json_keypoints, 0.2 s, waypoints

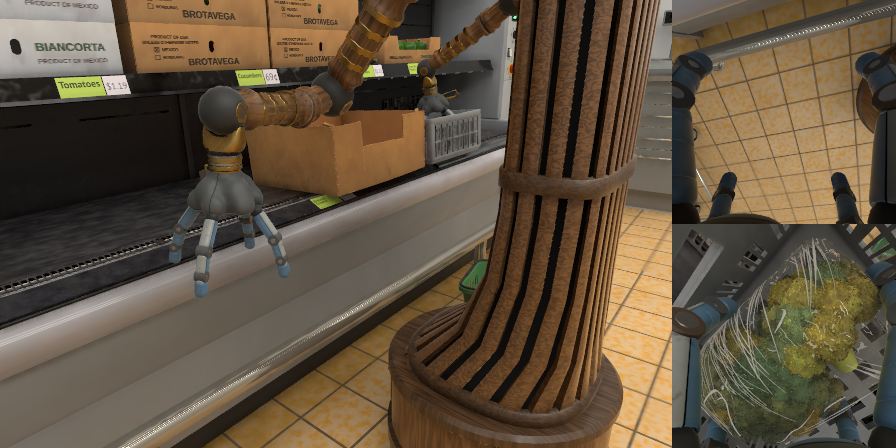R 629 -713 747, -7 -24 -97, 0 97 -24, 169, tips 0 -81 184, 119 -7 172, 2 107 178, -103 -8 179. L 294 624 702, 6 5 -100, 51 -86 -1, 195, tips 0 110 179, 110 0 179, 0 -110 179, -110 0 179. Camera -405 1072 1052, 64 -69 -33, -74 -67 -3
{"right": {"points": [636.8, -684.2, 863.5, 629.0, -804.5, 769.9, 628.5, -621.4, 724.6], "thumb": [0.0, -81.3, 183.8], "index": [118.8, -6.9, 172.3], "middle": [1.7, 106.9, 178.3], "ring": [-103.5, -7.6, 178.7]}, "left": {"points": [286.5, 617.4, 821.5, 348.9, 531.2, 700.3, 238.6, 716.2, 703.4], "thumb": [0.0, 109.8, 178.8], "index": [109.8, 0.0, 178.8], "middle": [0.0, -109.9, 178.8], "ring": [-109.8, 0.0, 178.8]}}

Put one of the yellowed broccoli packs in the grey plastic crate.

{"right": {"points": [635.3, -683.6, 846.6, 628.7, -797.1, 751.6, 626.1, -628.5, 709.3], "thumb": [0.0, -73.7, 183.5], "index": [62.8, 3.0, 182.3], "middle": [-0.4, 55.5, 183.2], "ring": [-51.5, 0.9, 183.6]}, "left": {"points": [286.9, 618.1, 822.0, 348.9, 530.9, 701.3, 238.6, 715.9, 703.2]}}
